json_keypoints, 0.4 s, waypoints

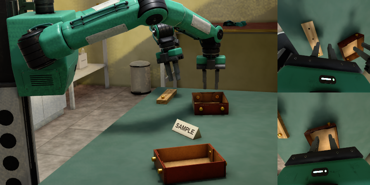R 693 -16 78, -1 -1 -100, 99 -16 -1, 34. L 558 106 89, 19 -14 -97, 73 -64 23, 28. Base. Camera 419 -1655 503, -1 97 -26, 100 0 -4
{"right": {"points": [693.7, -15.3, 198.0, 665.9, -11.8, 78.2, 719.3, -20.2, 77.8]}, "left": {"points": [535.5, 122.7, 205.6, 575.4, 90.7, 94.4, 540.2, 121.8, 83.3]}, "base": [0.0, 0.0, 0.000]}

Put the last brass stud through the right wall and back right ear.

{"right": {"points": [643.3, -7.6, 195.1, 617.3, -4.7, 75.3, 666.8, -12.1, 74.8]}, "left": {"points": [453.4, 47.0, 188.2, 522.5, 43.5, 87.3, 499.6, 85.6, 81.7]}, "base": [0.0, 0.1, 0.000]}
